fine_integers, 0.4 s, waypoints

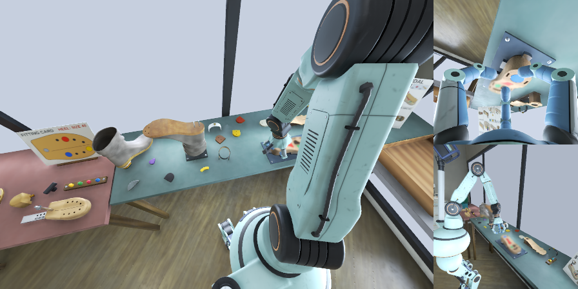R 269 -254 91, -8 -34 -94, 97 -23 0, 39, tips 0 -26 133, 27 15 134, -22 13 133. Base. Camera 37 183 717, 51 -21 -84, -38 -93 0
26931,-25427,9121,22763,17926,-4087,3888,0,-2566,13264,2681,1530,13371,-2240,1281,13255,0,0,0

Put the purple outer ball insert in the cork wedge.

28674,-11299,9534,20914,21222,-3634,3604,0,-2624,13334,2323,1359,13321,-2246,1294,13248,-4,-1,-1
